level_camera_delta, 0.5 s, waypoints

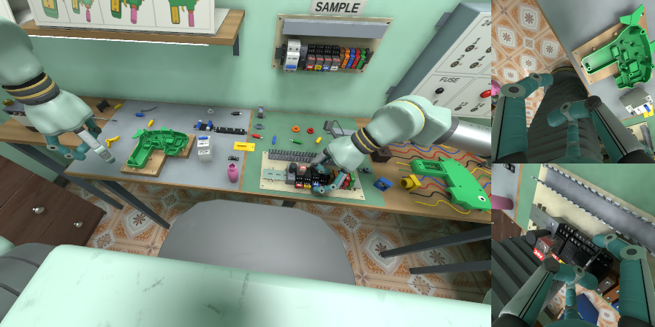R 196 438 271, -49 87 -1, 86 49 -16, 61, tips 0 26 106, 41 18 147, -42 18 147. L -361 329 274, 0 100 0, 12 0 99, 60, tips 0 -28 106, 38 -22 147, -37 -22 146. Base. Head 7 55. Camera 476, 0 82 58, 100 0 0

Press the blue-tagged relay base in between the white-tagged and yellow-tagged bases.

R501503496507499499484t500500500i482497497m518498498 L500499500500500500501t500500499i500500500m500501501 B500500500
